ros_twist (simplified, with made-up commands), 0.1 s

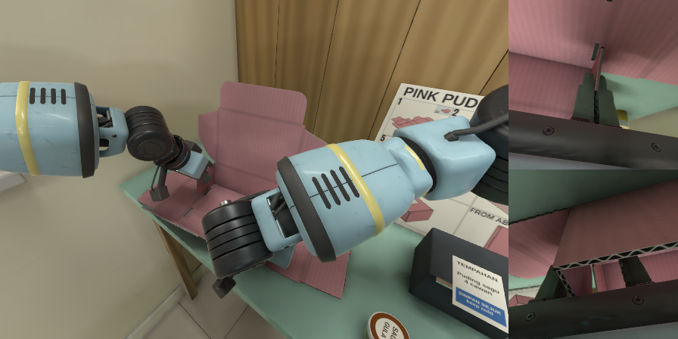R 488 -42 25, 54 -30 -79, 49 87 0, 50. L 645 127 55, 45 -25 -86, 48 88 0, 2. Base. Head 0 38. Camera 229 0 406, 79 0 -62, 0 -100 0

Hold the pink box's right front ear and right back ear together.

right_twist: {linear: {x: 0.063, y: -0.033, z: -0.006}, angular: {x: 0.00, y: 0.00, z: 0.00}}
right_gripper: {position: 0.050}
left_twist: {linear: {x: -0.029, y: 0.012, z: -0.026}, angular: {x: -0.34, y: -0.62, z: 0.00}}
left_gripper: {position: 0.001}
cmd_vel: {linear: {x: 0.000, y: 0.000}, angular: {z: 0.00}}
head: {pan: 0.00, tilt: 0.00}
